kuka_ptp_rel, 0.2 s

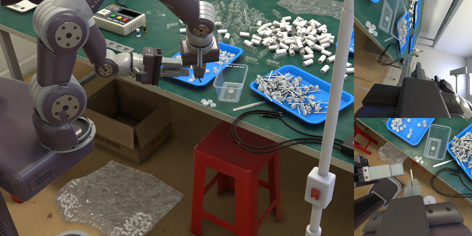R joints 23 15 22 103 39 37 -100, 464 -266 188, 29 29 -91, 72 -70 1, 3. L joints -44 29 45 88 -1 -60 91, 474 -211 177, 70 -68 -21, 15 -14 98, 16. Torso joints 646. Camera -429 -961 900, 60 53 -61, 62 -78 -7

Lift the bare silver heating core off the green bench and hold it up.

R: PTP_REL {A1 -0.01, A2 -0.06, A3 0.01, A4 0.06, A5 0.01, A6 -0.03, A7 -0.01}
R: GRIP(3.6)
L: PTP_REL {A1 0.12, A2 2.39, A3 -1.45, A4 -2.99, A5 -0.23, A6 2.00, A7 0.41}
